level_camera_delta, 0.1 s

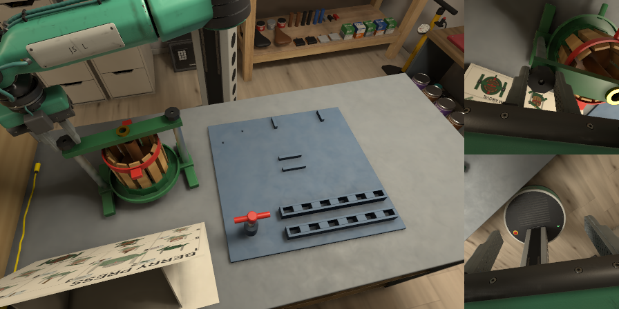R -378 354 667, 0 100 0, -95 0 30, 110. L -369 450 347, 1 100 0, 89 -1 46, 32. Base. Camera 684, -1 83 56, 100 2 0

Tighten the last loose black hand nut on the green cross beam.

R500500500500500500500 L499500500502559501491 B500500500
